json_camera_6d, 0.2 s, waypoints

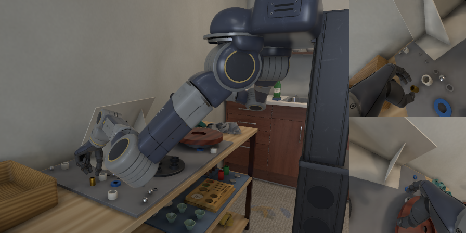R 4 48 1328, -1 98 20, -62 -16 77, 74, tips 15 2 125, 23 91 125, 6 92 125, -10 40 66, -21 39 60. L -301 201 935, 0 98 20, 85 11 -51, 28, tips 16 -25 124, 23 -68 125, 6 -68 124, -10 -40 65, -21 -39 59. Base. Camera 455, 1 -98 -20
{"right": {"position": [0.004, 0.048, 1.328], "rotation": [-0.783, 0.119, -0.611, -0.623, -0.162, 0.766], "gripper": 0.074, "thumb": [0.015, 0.002, 0.125], "index": [0.023, 0.091, 0.125], "middle": [0.006, 0.092, 0.125], "ring": [-0.010, 0.040, 0.066], "little": [-0.021, 0.039, 0.060]}, "left": {"position": [-0.301, 0.201, 0.935], "rotation": [0.524, -0.167, 0.835, 0.851, 0.109, -0.513], "gripper": 0.028, "thumb": [0.016, -0.025, 0.124], "index": [0.023, -0.068, 0.125], "middle": [0.006, -0.068, 0.124], "ring": [-0.010, -0.040, 0.065], "little": [-0.021, -0.039, 0.059]}, "base": [0.000, 0.000, 0.000]}

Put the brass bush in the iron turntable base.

{"right": {"position": [0.004, 0.048, 1.328], "rotation": [-0.782, 0.119, -0.611, -0.623, -0.162, 0.765], "gripper": 0.074, "thumb": [0.015, 0.003, 0.125], "index": [0.023, 0.091, 0.125], "middle": [0.006, 0.091, 0.126], "ring": [-0.010, 0.040, 0.066], "little": [-0.020, 0.039, 0.060]}, "left": {"position": [-0.302, 0.201, 0.935], "rotation": [0.524, -0.168, 0.835, 0.852, 0.113, -0.512], "gripper": 0.032, "thumb": [0.015, -0.023, 0.124], "index": [0.023, -0.070, 0.125], "middle": [0.006, -0.070, 0.125], "ring": [-0.010, -0.040, 0.065], "little": [-0.021, -0.039, 0.060]}, "base": [0.000, 0.000, 0.000]}
